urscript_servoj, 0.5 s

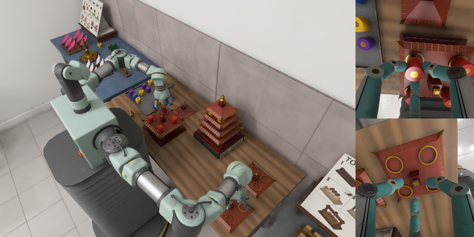R joints 91 88 -105 99 -119 90 30, 354 -559 87, 0 0 -100, -70 72 0, 46, tips 0 -31 146, 27 15 146, -26 15 146. L joints 87 29 -93 107 -128 105 -10, 463 100 124, 0 0 -100, 56 -83 0, 29, tips 0 23 146, 20 -12 146, -20 -11 146. Torso joints 358. Base. Camera -65 -787 1118, 39 56 -73, 78 -63 -6
servoj([1.5795, 1.5377, -1.8299, 1.7269, -2.0767, 1.5792, 0.5256]) # right
rq_move(173) # right
set_thumb([0.000, -0.031, 0.146]) # right
set_index([0.027, 0.015, 0.146]) # right
set_middle([-0.026, 0.015, 0.146]) # right
servoj([1.5124, 0.5039, -1.6212, 1.8728, -2.2267, 1.8291, -0.1779]) # left
rq_move(202) # left
set_thumb([0.000, 0.023, 0.146]) # left
set_index([0.020, -0.012, 0.146]) # left
set_middle([-0.020, -0.011, 0.146]) # left
set_torso([0.358])
set_base([0.000, 0.000, 0.0000])

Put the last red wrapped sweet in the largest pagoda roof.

servoj([1.5791, 1.5377, -1.8301, 1.7260, -2.0760, 1.5785, 0.5251]) # right
rq_move(172) # right
set_middle([-0.026, 0.014, 0.147]) # right
servoj([1.4846, 0.5009, -1.6320, 1.8602, -2.2444, 1.8052, -0.1743]) # left
rq_move(229) # left
set_thumb([0.000, 0.004, 0.137]) # left
set_index([-0.003, 0.002, 0.132]) # left
set_middle([0.003, 0.001, 0.133]) # left
set_base([0.000, 0.000, 0.0001])
